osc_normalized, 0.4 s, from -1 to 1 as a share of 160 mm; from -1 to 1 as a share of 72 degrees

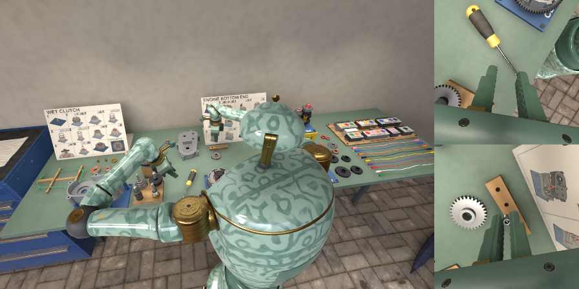R 619 -115 82, 1 -1 -100, 83 -55 1, 9. L 402 211 172, 1 -41 -91, -100 0 0, 25. Base. Camera -209 304 865, 66 -34 -67, -46 -89 -1

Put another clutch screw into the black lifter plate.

[-0.388, 0.199, 0.373, 0.003, 0.002, 0.195, 1.00, 0.000, 0.000, 0.000, 0.000, 0.000, 0.000, 0.55, 0.000, 0.000, 0.000]
